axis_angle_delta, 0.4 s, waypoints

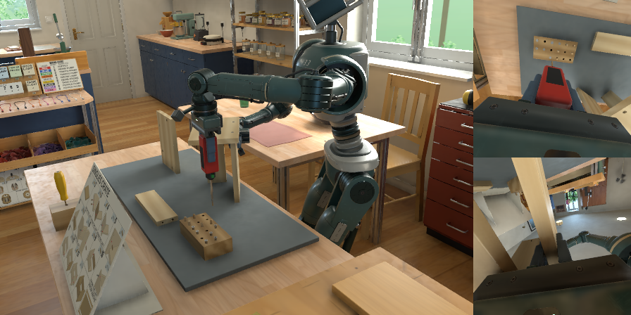R 377 31 191, 0 100 0, -100 0 1, 18. L 437 393 296, 0 0 -100, 42 -91 0, 42. Base. Camera 311 1535 737, 4 -93 -37, -100 -2 -5

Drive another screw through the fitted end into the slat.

right position: 0.0 0.0 0.0; rotation: -0.59 -0.81 -0.03 0.4; gripper: 0.0
left position: -0.4 0.6 -0.9; rotation: -0.15 0.99 -0.03 0.2; gripper: 3.2
base: 0.0 0.0 0.1
